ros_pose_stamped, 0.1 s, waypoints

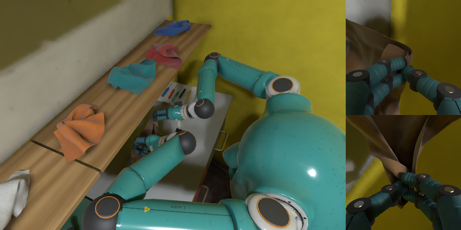R 498 -81 1027, 87 1 -49, 34 70 62, 0, tips 0 -4 145, 12 6 147, -12 4 147. L 497 87 1027, 84 0 -54, 54 0 84, 0, tips 0 6 146, 12 -6 147, -12 -3 147. Base. Camera 141 428 1659, 34 -61 -71, -91 -42 -7
right_pose: {position: {x: 0.4981, y: -0.0815, z: 1.0272}, orientation: {x: 0.331, y: 0.798, z: 0.200, w: 0.463}}
right_gripper: {position: 0.0000}
right_thumb: {thumb_x: 0.0000, thumb_y: -0.0036, thumb_z: 0.1453}
right_index: {index_x: 0.0115, index_y: 0.0057, index_z: 0.1465}
right_middle: {middle_x: -0.0115, middle_y: 0.0042, middle_z: 0.1469}
left_pose: {position: {x: 0.4970, y: 0.0867, z: 1.0268}, orientation: {x: 0.620, y: 0.621, z: 0.337, w: 0.341}}
left_gripper: {position: 0.0000}
left_thumb: {thumb_x: 0.0000, thumb_y: 0.0057, thumb_z: 0.1457}
left_index: {index_x: 0.0115, index_y: -0.0056, index_z: 0.1466}
left_middle: {middle_x: -0.0115, middle_y: -0.0031, middle_z: 0.1466}
base: {forward: 0.0000, left: 0.0000, turn_left: 0.000}

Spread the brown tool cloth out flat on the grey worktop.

right_pose: {position: {x: 0.5086, y: -0.0815, z: 1.0366}, orientation: {x: 0.326, y: 0.788, z: 0.207, w: 0.480}}
right_thumb: {thumb_x: 0.0000, thumb_y: 0.0207, thumb_z: 0.1299}
right_index: {index_x: 0.0115, index_y: -0.0131, index_z: 0.1365}
right_middle: {middle_x: -0.0115, middle_y: -0.0162, middle_z: 0.1358}
left_pose: {position: {x: 0.5073, y: 0.0872, z: 1.0368}, orientation: {x: 0.610, y: 0.610, z: 0.355, w: 0.361}}
left_thumb: {thumb_x: 0.0000, thumb_y: -0.0004, thumb_z: 0.1426}
left_index: {index_x: 0.0115, index_y: -0.0001, index_z: 0.1442}
left_middle: {middle_x: -0.0115, middle_y: 0.0017, middle_z: 0.1442}
base: {forward: 0.0000, left: -0.0002, turn_left: 0.000}
